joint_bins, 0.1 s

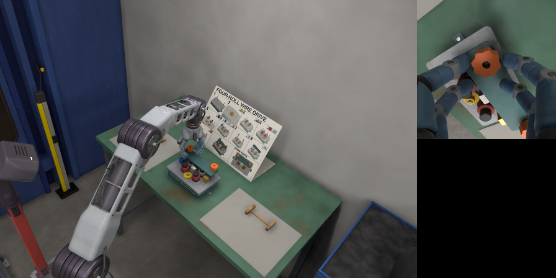R joints -17 43 67 0 70 46, 952 202 114, 0 1 -100, 87 -49 0, 37, tips 18 -27 146, 18 27 147, -18 25 146, -18 -25 146. Torso joints 378. Base. Camera 132 -569 1156, 59 48 -65, 69 -72 9

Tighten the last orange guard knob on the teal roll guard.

129 130 124 128 130 85 74 128 128 128 128 128 128 128 128 128 128 128 128 128 128 128 128
